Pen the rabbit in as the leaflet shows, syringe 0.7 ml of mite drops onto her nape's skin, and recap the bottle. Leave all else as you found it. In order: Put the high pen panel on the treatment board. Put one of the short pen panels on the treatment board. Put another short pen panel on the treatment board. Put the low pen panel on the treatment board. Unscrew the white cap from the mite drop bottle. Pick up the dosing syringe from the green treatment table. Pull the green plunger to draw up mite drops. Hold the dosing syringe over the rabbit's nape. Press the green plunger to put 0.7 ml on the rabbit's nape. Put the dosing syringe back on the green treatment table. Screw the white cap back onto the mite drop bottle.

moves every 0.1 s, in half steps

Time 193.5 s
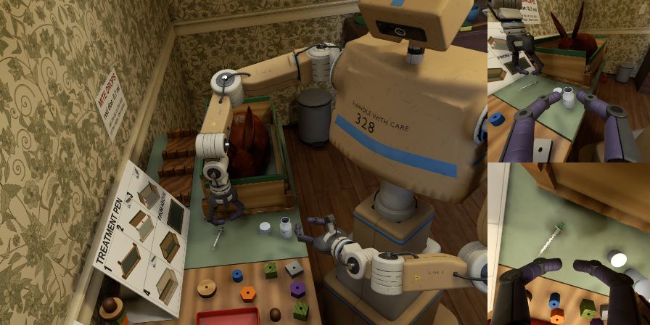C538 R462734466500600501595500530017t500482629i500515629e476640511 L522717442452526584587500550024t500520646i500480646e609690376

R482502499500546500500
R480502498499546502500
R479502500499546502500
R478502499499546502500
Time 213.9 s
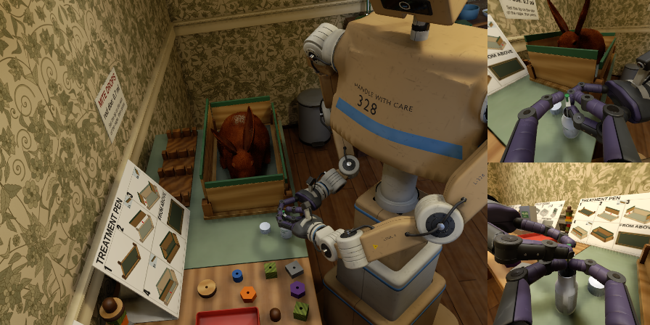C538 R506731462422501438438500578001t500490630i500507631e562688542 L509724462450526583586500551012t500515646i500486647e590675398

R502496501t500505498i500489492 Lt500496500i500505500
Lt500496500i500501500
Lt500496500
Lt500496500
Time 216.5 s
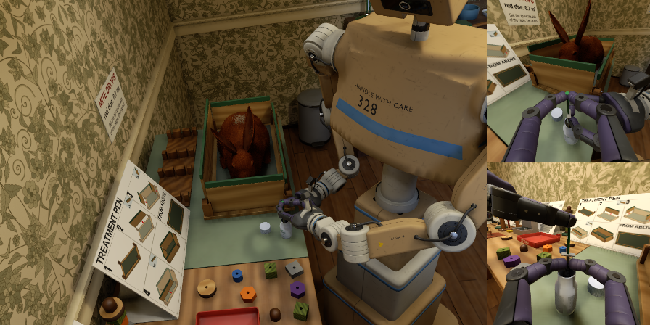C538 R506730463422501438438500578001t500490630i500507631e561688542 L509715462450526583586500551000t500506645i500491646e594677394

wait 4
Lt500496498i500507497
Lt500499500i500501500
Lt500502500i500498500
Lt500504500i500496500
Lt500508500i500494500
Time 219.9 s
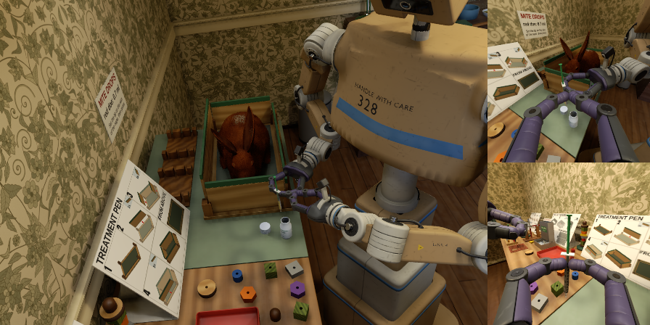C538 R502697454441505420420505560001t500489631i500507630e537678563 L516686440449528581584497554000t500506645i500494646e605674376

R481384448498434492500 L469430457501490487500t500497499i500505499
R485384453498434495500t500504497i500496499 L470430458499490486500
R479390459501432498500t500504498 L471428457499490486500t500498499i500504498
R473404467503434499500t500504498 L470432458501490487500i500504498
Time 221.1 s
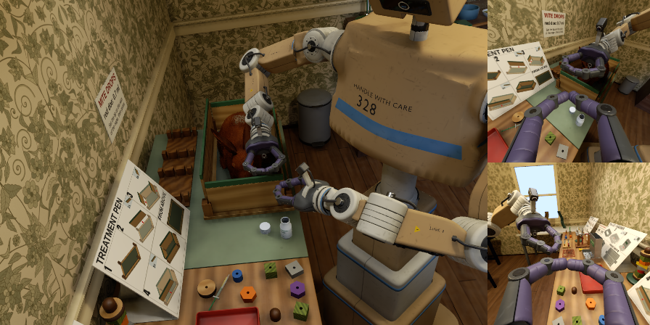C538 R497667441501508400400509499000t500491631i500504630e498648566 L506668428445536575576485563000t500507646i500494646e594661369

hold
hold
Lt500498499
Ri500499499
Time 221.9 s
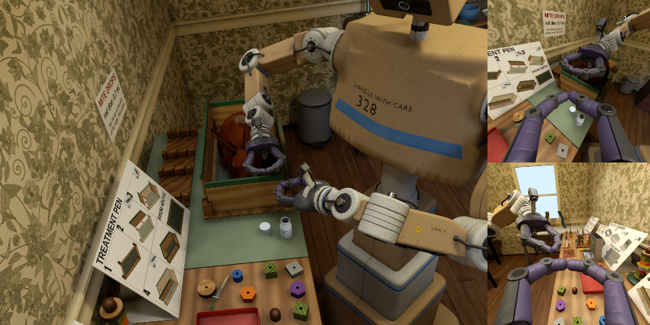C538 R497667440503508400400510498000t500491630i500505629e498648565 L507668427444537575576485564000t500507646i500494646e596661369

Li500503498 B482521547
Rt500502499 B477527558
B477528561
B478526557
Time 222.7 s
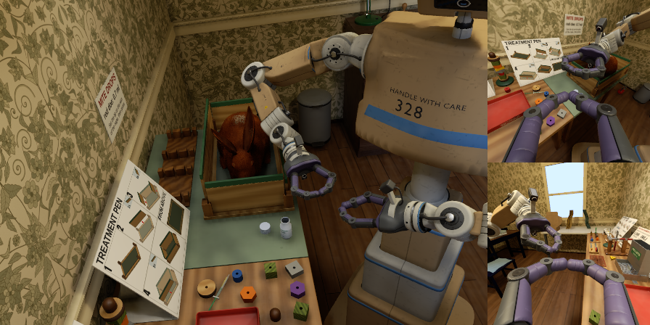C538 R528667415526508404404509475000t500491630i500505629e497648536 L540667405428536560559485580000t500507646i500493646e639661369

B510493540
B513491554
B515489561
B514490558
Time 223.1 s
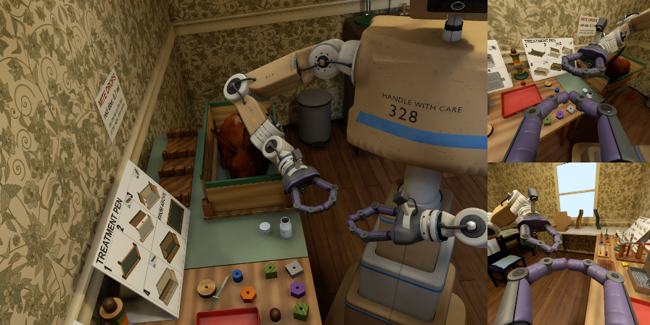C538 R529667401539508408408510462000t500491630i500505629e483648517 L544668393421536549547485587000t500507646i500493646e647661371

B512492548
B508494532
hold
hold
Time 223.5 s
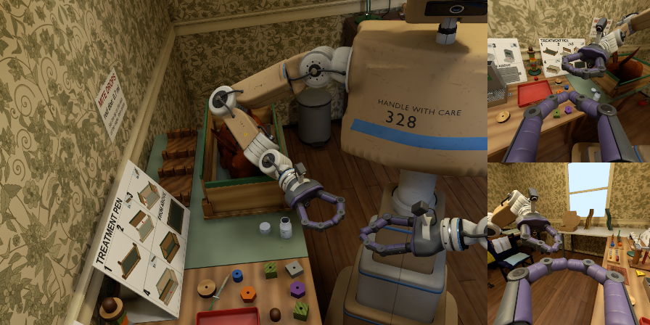C538 R532667392548508412412510453000t500491630i500505629e475648503 L547668385416536541538485591000t500507646i500493646e652661374

hold
hold
hold
hold
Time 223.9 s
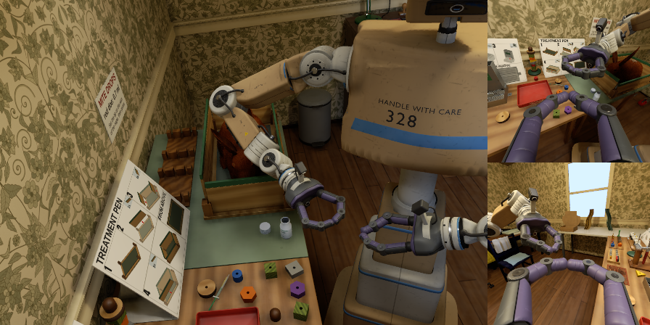C538 R532667392547508412412509453000t500491630i500505629e475648503 L547668385416536541539485591000t500507646i500493646e652661374

hold
hold
R483518502501508510500
R462542502504516521500t500500499i500501500
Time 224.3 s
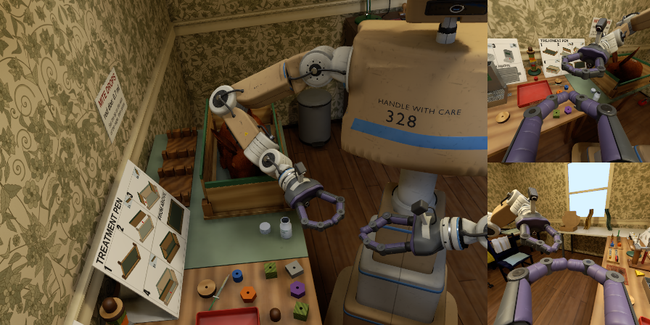C538 R531668392546509412411508455000t500491630i500505629e475648504 L547668385417536541539485591000t500507646i500493646e652661374

R442568502510528531500t500494500i500508501
R430582502514536537500t500490501i500513502
R425592504519546540500t500491500i500512501
R424596506523556540500i500508501
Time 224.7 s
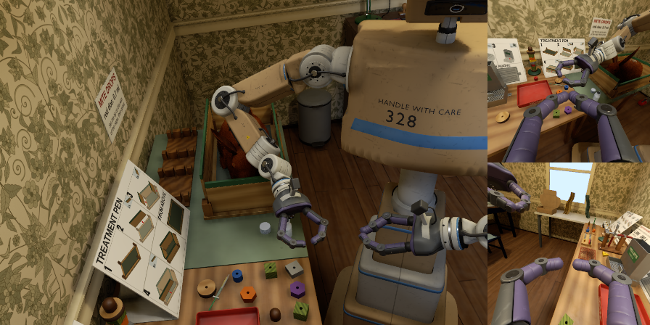C538 R516685392520525405404488476016t500482631i500515630e477650507 L547668385417536541539485591000t500507646i500493646e652661374

R424598508531562540500t500499499i500503500
R424600513538566535500
R420598517546570528500e588614457 Li500504499
R418596521555568521500
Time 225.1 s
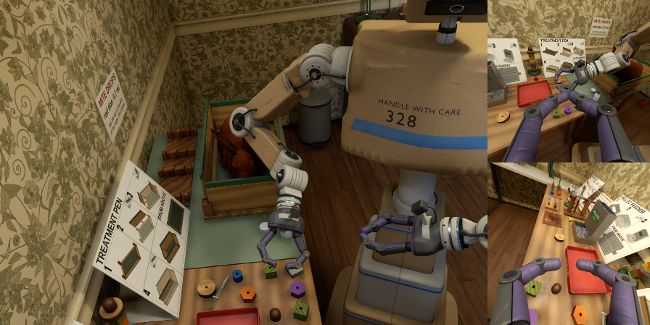C538 R498706395471546416407466513020t500481630i500518631e490669503 L547668385417536541539485591000t500507646i500493646e652661373

R414588523566560509500
R413576525572552494500
R419550526563540482500
R434528532549526474500
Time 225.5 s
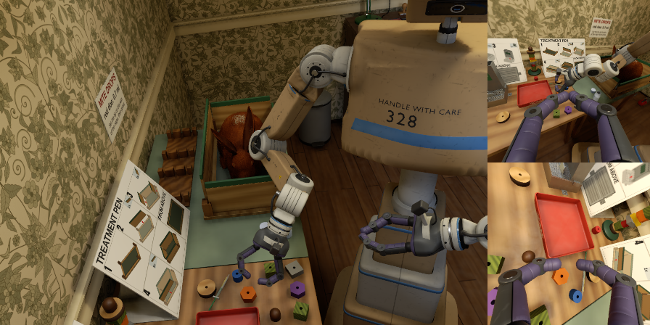C538 R480722400449575458414457527020t500481630i500518631e502681489 L547668385417536541539485591000t500507646i500494646e652661374

R443520537543518471500
R445518538538516469500
R436514549535522458500
R433514568531526444500
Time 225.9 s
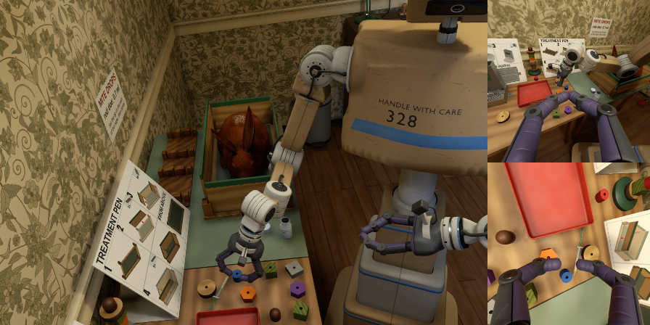C538 R468727409467593487408471528020t500481630i500518631e514686477 L547668385416536541539485591000t500507646i500494646e652661374

R445510570520528443500
R460512560512524454500
R479526538506516473500
R490546522502510488500
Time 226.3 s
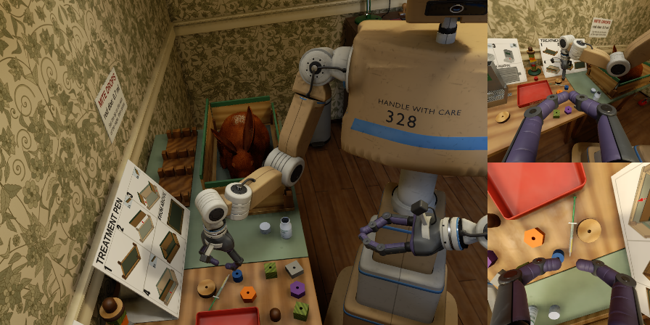C538 R460732421498600499409498541020t500481630i500518631e511682466 L547668385417536541539485591000t500507646i500494646e652661374

R498558508502504497500
R501556503
R502534501
hold
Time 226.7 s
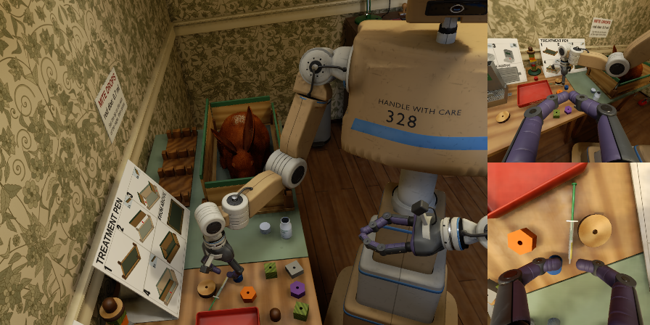C538 R459743422500600501409500542020t500481630i500518631e512682464 L547668385417536541539485591000t500507646i500494646e652661374

R502498501
hold
hold
hold
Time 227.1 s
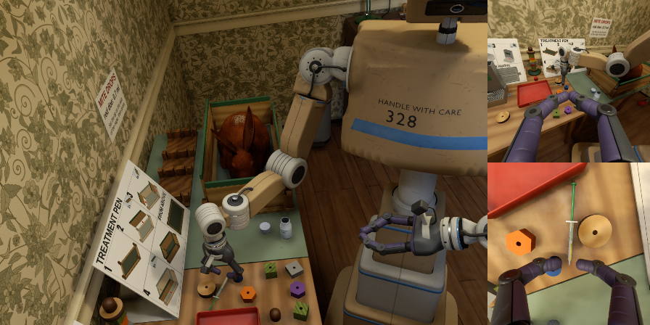C538 R459743422500600500409500542020t500481630i500518631e512682464 L547668385417536541539485591000t500507646i500494646e652661374

hold
hold
hold
R503494502
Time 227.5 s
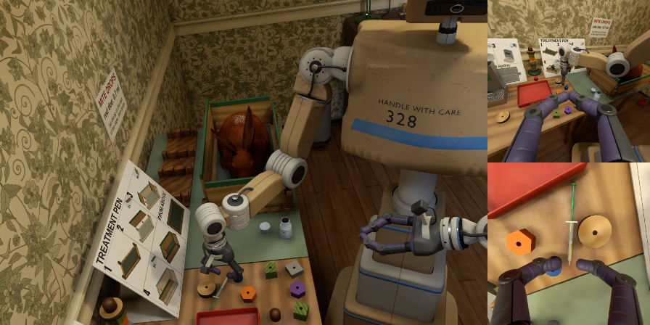C538 R459743422500600500409500542020t500481630i500518631e512682464 L547668385417536541539485591000t500507646i500494646e652661374

hold
hold
hold
R502498501
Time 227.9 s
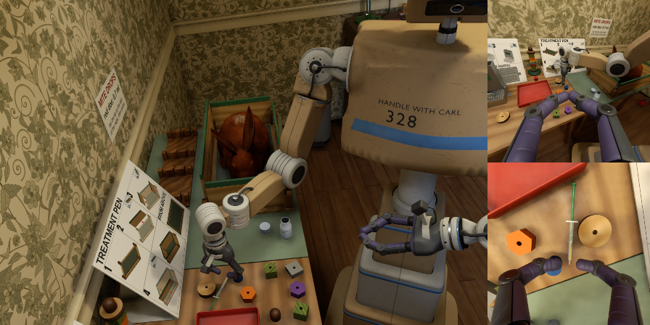C538 R459743422500600500409500542020t500481630i500518631e512682464 L547668385417536541539485591000t500507646i500494646e652661374

R502502501
R502506501
R502508501 Li500503499
R502508501
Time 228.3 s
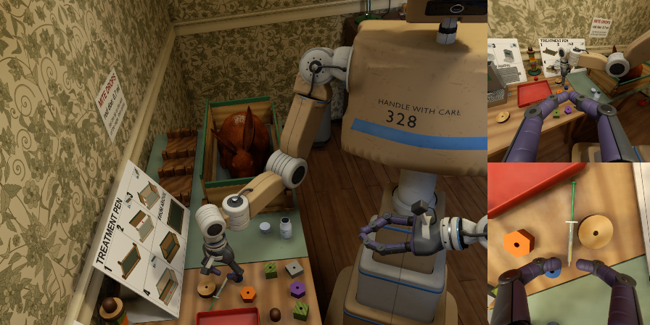C538 R459745422500600500409500542020t500481630i500518631e512682463 L547668385417536541539485591000t500507646i500494646e652661374

R502508501
R502508501 Li500503498
R502508501
R503508502
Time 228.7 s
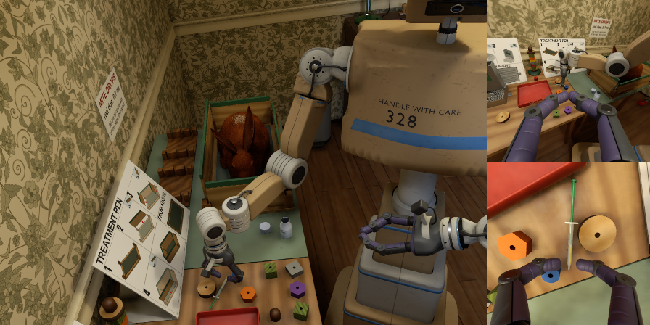C538 R459747422500600500409500542020t500481630i500518631e513681463 L547668385417536541539485591000t500507646i500493646e652661374

R503508502
R502508501
R502508501
R502508501
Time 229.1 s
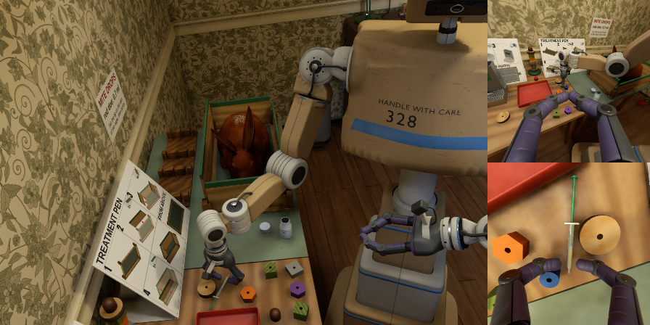C538 R459750422500600500409500542020t500481630i500518631e513681462 L547668385417536541539485591000t500507646i500493646e652661374

R503508502
R503508502
R503508502
R502508501
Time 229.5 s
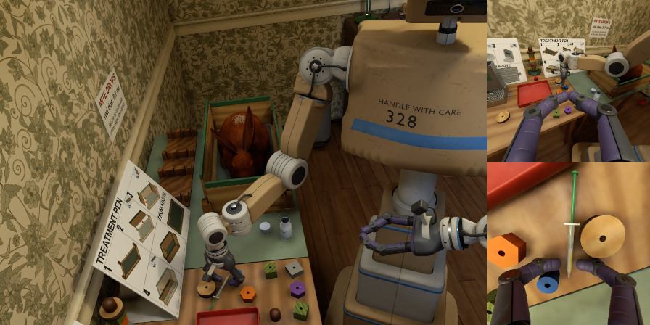C538 R459752422500600500409500542020t500481630i500518631e513681462 L547668385417536541539485591000t500507646i500493646e652661374

R502508501
R503496502t500500501
hold
R502496501
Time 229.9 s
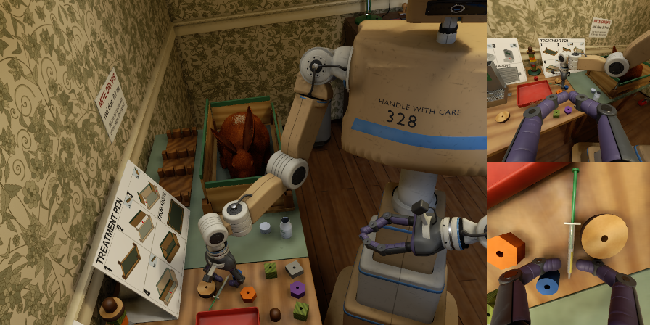C538 R459753422500600500409500542020t500482630i500518630e513681462 L547668385417536541539485591000t500507646i500493646e652661374

hold
hold
hold
Rt500502500i500498500 Li500504499
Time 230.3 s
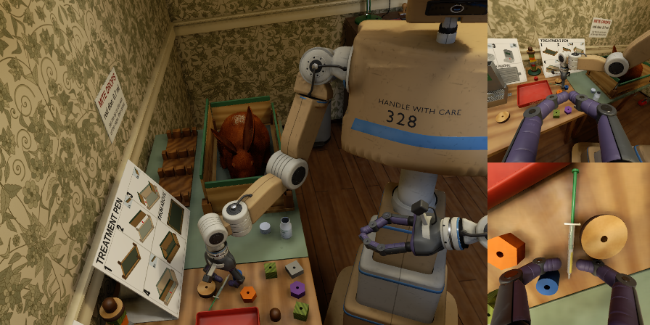C538 R459753422500600500409500542020t500482630i500518630e513681461 L547668385417536541539485591000t500507646i500493646e652661374

Rt500505500i500495500
R503498499
Rt500504500i500495500
Ri500495500
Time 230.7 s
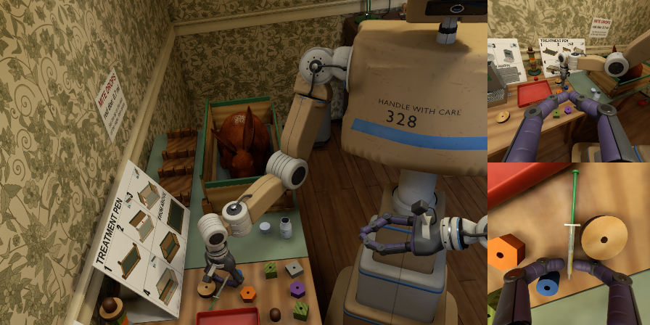C538 R459753422500600500409500542010t500487630i500513630e513681461 L547668385417536541539485591000t500507646i500494646e652661374

Rt500502500
Rt500503500i500495500
Rt500503500i500496500
Rt500504500i500496500
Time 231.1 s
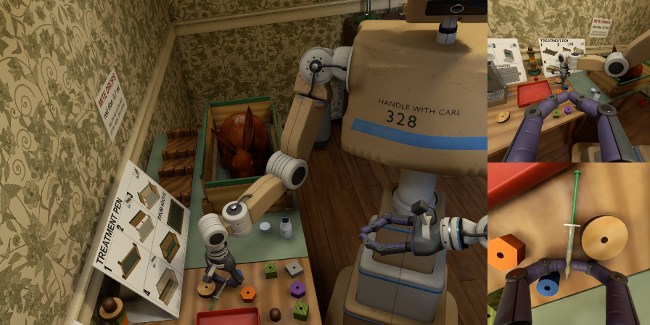C538 R459753422500600500409500542003t500489630i500509630e513681461 L547668385417536541539485591000t500507646i500494646e652661374

Rt500500499i500498499
R503500504t500501498i500496497
hold
R503498502t500503499i500495498
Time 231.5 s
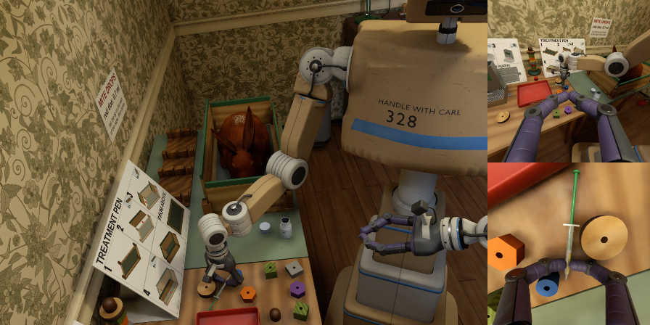C538 R459753422500600500409500542002t500489629i500508629e513681461 L547668385417536541539485591000t500507646i500494646e652661374

hold
hold
hold
R502490501
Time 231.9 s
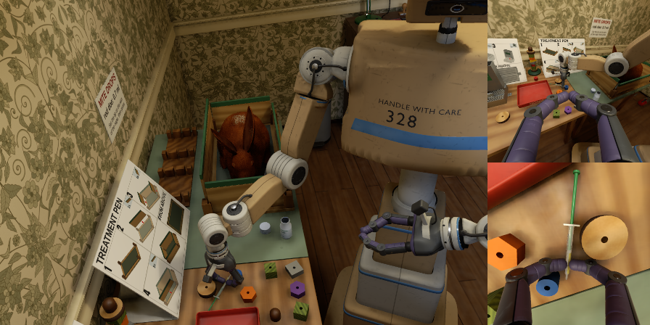C538 R459753422500600500409500542002t500490629i500508630e513681461 L547668385417536541539485591000t500507646i500494646e652661374

R502482501
R502474501t500503499
R503470502t500504498i500494497
R503462504
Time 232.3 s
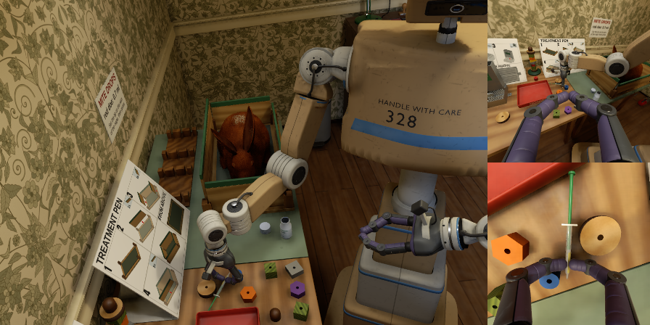C538 R459749422500600500409500542001t500490630i500508630e513681462 L547668385417536541539485591000t500507646i500494646e652661374

R504456509500496500500t500505498i500492496
R507466529500488500500t500505497
R510480551500478500500
R514492565501472498500
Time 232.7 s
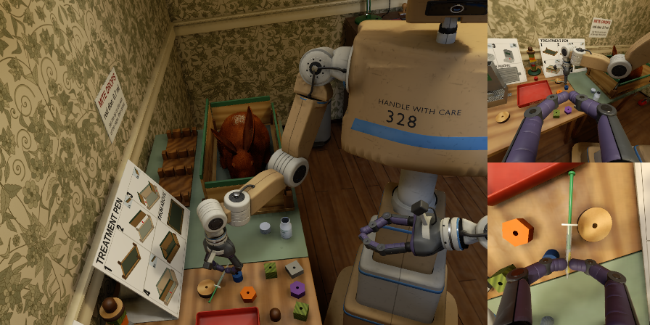C538 R460743427499600500406499535001t500490630i500508631e514684468 L547668385417536541539485591000t500507646i500494646e652661374

R515496568501470498500
R513500567500472500500
R515500568500470500500
R514500565500470500500
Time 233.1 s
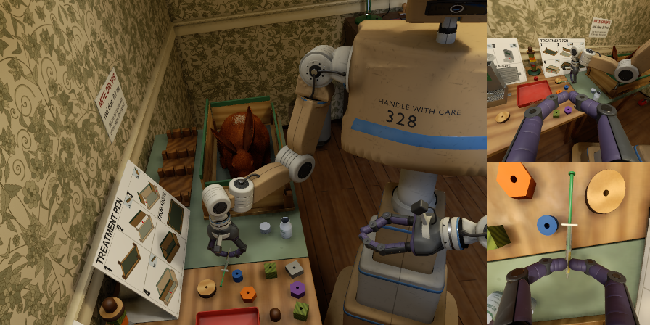C538 R462743441500600500401500515001t500490630i500508631e520688477 L547668385417536541539485591000t500507646i500494646e652661374

R514502565500472500500
R510514551501478498500
R508528534501486498500
R505534516500492500500
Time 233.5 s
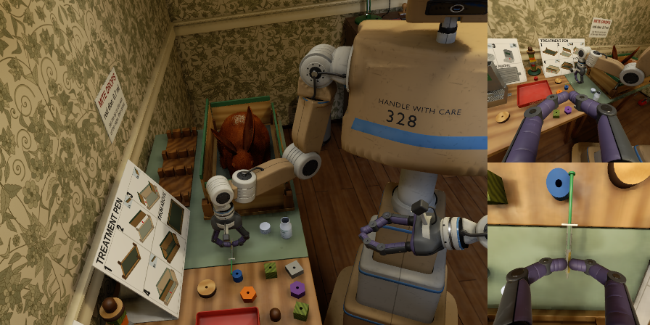C538 R464746451500600499400500498001t500490630i500508631e525690481 L547668385417536541539485591000t500507646i500494646e652661374

R503532506
R503524502 Li500503499
R503518502
hold
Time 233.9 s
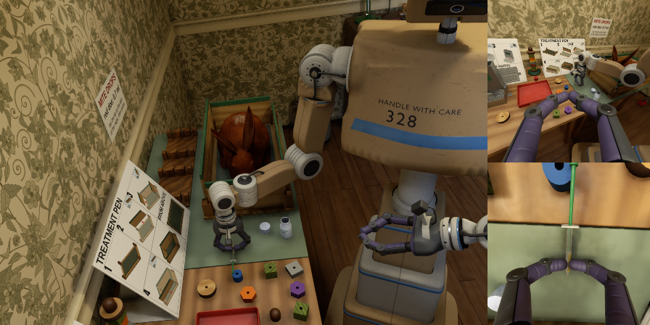C538 R464752452500600499400500497001t500490629i500507630e526690481 L547668385417536541539485591000t500507646i500493646e652661374

hold
hold
hold
hold
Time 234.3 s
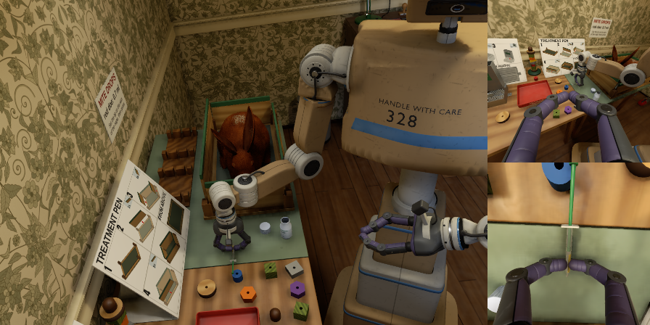C538 R464752452500600499400500497001t500490629i500507630e526690481 L547668385417536541539485591000t500507646i500493646e652661374

R502486501
R503470504
R498464515
R498470529
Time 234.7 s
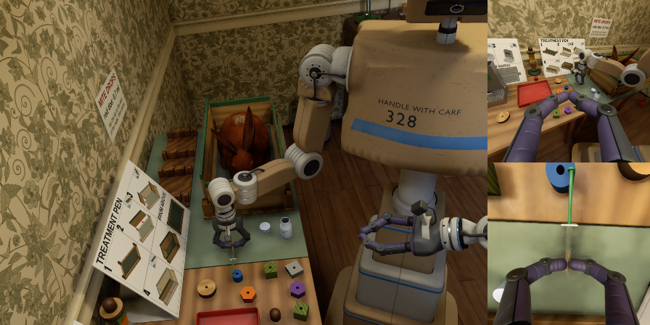C538 R464748453500600499400500497001t500490629i500507631e526690482 L547668385417536541539485591000t500507646i500493646e652661374

R495482543
R493498549
R496518537
R498528520503500499500
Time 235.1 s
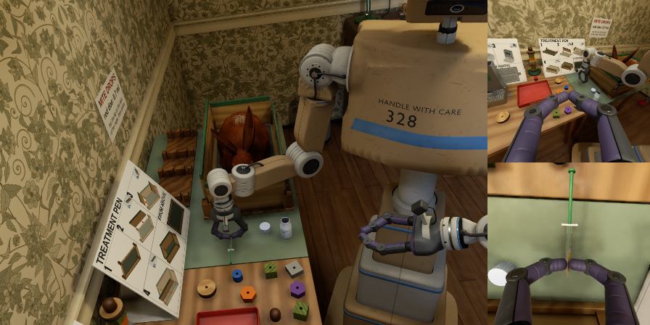C538 R463748461500600499400500497001t500490629i500507631e527690484 L547668385417536541539485591000t500507646i500493646e652661374

R502520505
hold
hold
Rt500505498i500492495
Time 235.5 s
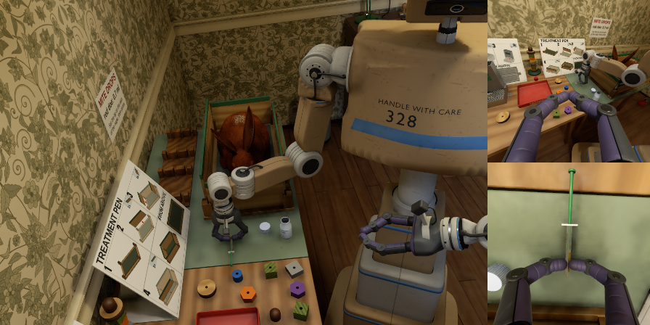C538 R463751462500600500400500497001t500490629i500507631e527690484 L547668385417536541539485591000t500507646i500493646e652661374

Li500504498
hold
hold
R502500501
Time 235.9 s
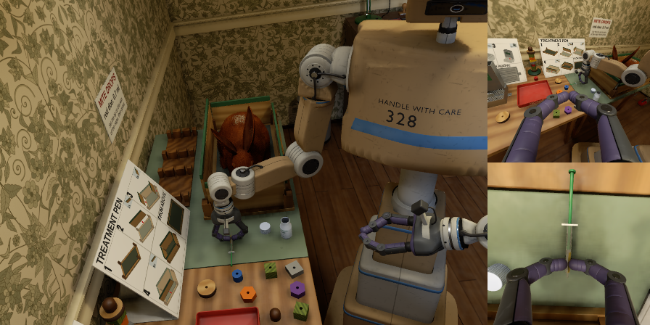C538 R463751462500600500400500497001t500490630i500508631e527690484 L547668385417536541539485591000t500507646i500494646e652661374

R502504501
R502506501
R502504501499500502500 Li500503499
R502502501
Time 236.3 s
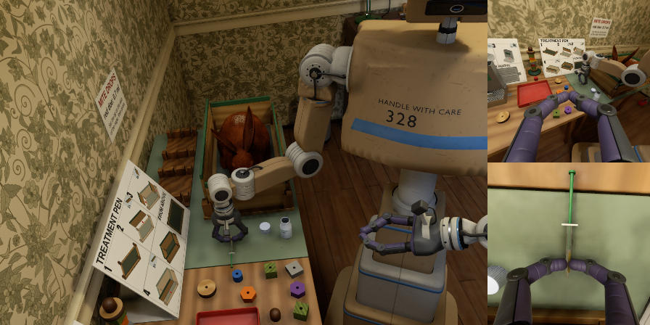C538 R462752462500600500400500497001t500490630i500507631e527690483 L547668385417536541539485591000t500507646i500494646e652661374

hold
hold
hold
R502498501t500502499i500495498
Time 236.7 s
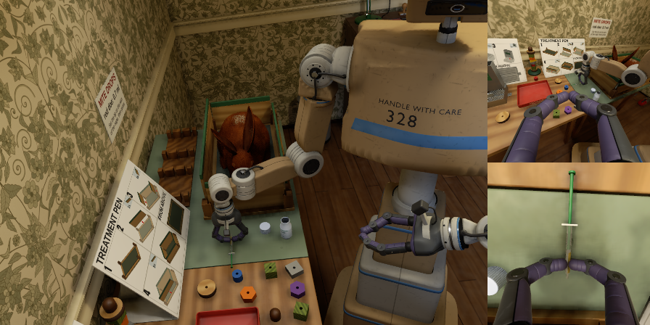C538 R462752462500600500400500497001t500490630i500507630e527690483 L547668385417536541539485591000t500507646i500493646e652661374

R502494501t500501500i500499500
R502486501t500498500i500502500
R504476497t500496500i500504500
R503478481t500490500i500511500
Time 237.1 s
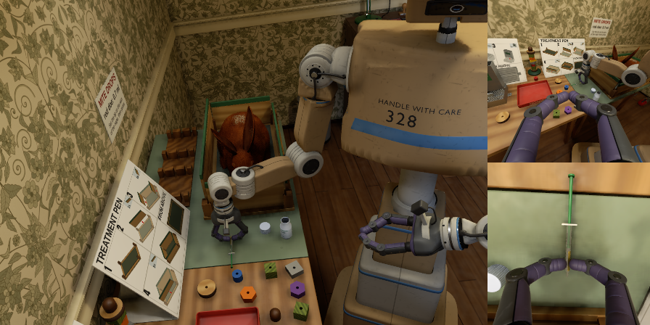C538 R462750462500600500400500497004t500488630i500509631e527690484 L547668385417536541539485591000t500507646i500493646e652661374

R504486463t500493500i500509500
R502492451
R502496451
R504498468
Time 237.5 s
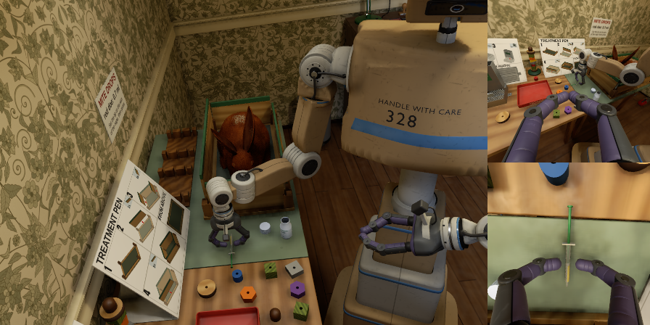C538 R463749453500600500400500497020t500481630i500518631e525690481 L547668385417536541539485591000t500507646i500493646e652661374

hold
hold
R502496501
hold
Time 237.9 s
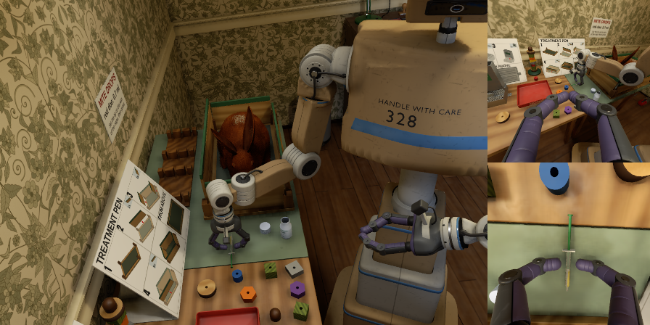C538 R463749452500600500400500497020t500481630i500518631e524689481 L547668385417536541539485591000t500507646i500493646e652661374

hold
hold
R503498502
R504504500
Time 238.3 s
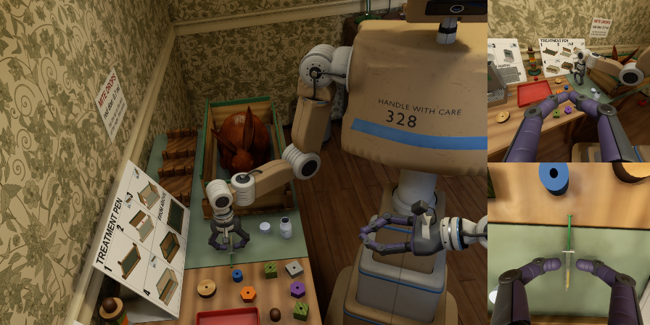C538 R463749451500600500400500497020t500481630i500518631e524689481 L547668385417536541539485591000t500507646i500493646e652661374

R504506500
R503506499
R502506501
R503508502
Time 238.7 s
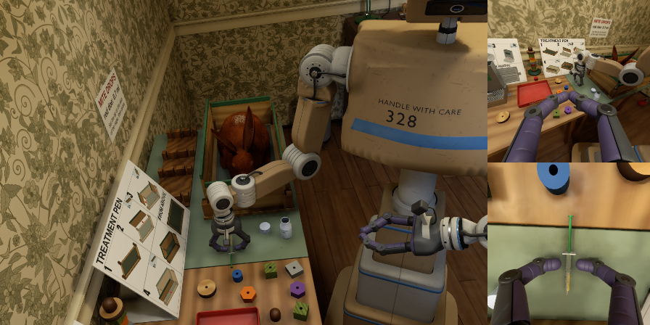C538 R463751451500600500400500497020t500481630i500518631e525689480 L547668385417536541539485591000t500507646i500493646e652661374

R503508502
R504508500
R503508499
R502496501
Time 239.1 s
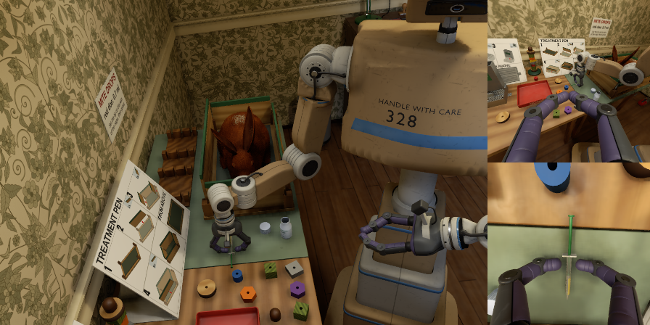C538 R463753451500600500400500497019t500482629i500518630e525689480 L547668385417536541539485591000t500507646i500493646e652661374

hold
Rt500500501
hold
hold
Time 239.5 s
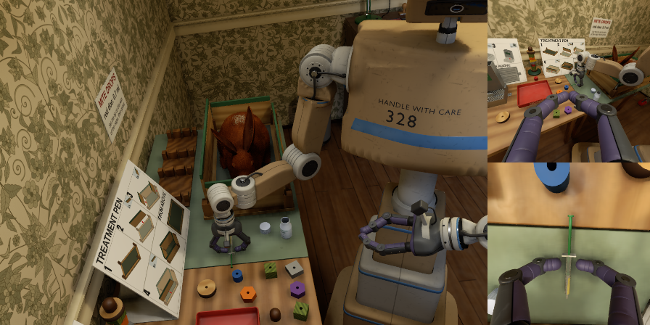C538 R463753451500600500400500497020t500481630i500518630e525689480 L547668385417536541539485591000t500507646i500493646e652661374

hold
Rt500505500i500495500
hold
Ri500495500
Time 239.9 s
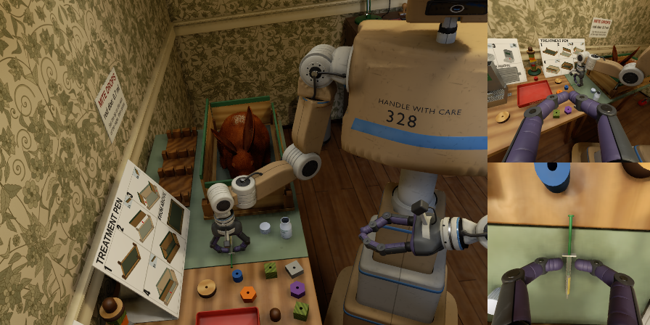C538 R463753451500600500400500497013t500485630i500515631e525689480 L547668385417536541539485591000t500507646i500493646e652661374

R503498499t500503500i500495500
Rt500503500i500495500
Rt500503500i500495500
R502498501t500503500i500495500
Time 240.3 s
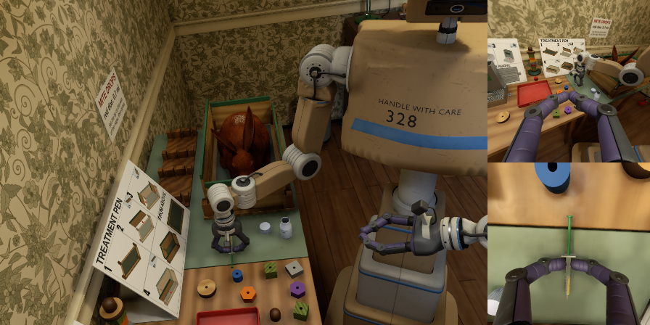C538 R463753451500600500400500497004t500489630i500510631e525689480 L547668385417536541539485591000t500507646i500493646e652661374

Rt500501500i500499500
Rt500500499i500498498
R503500502t500502498i500496497
hold
